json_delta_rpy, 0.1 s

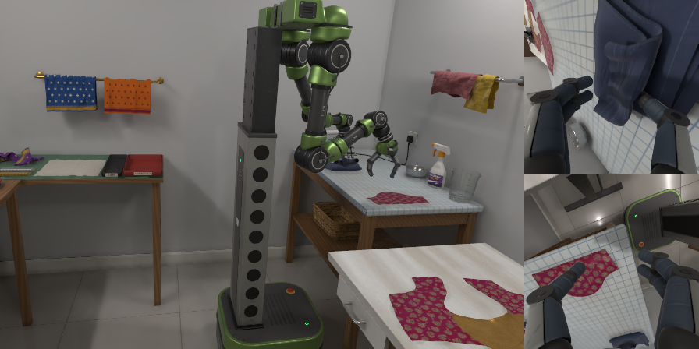R 410 -146 1003, -5 0 -100, -97 24 5, 75, tips 0 -47 145, 12 45 146, -12 45 147. L 541 458 903, 2 -69 -72, -2 72 -69, 53, tips 0 35 146, 12 -34 146, -12 -34 147. Base. Camera -485 -1635 1478, 23 93 -30, 97 -22 6

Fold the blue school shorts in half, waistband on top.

{"right": {"grip": 0.60}, "left": {"position": {"x": 0.8, "y": -0.2, "z": 0.0}, "rotation": {"roll": 2.5, "pitch": -0.1, "yaw": 0.0}, "grip": 0.47, "index": {"index_x": 0.0, "index_y": -1.2, "index_z": 0.0}, "middle": {"middle_x": 0.0, "middle_y": -1.3, "middle_z": 0.0}}}
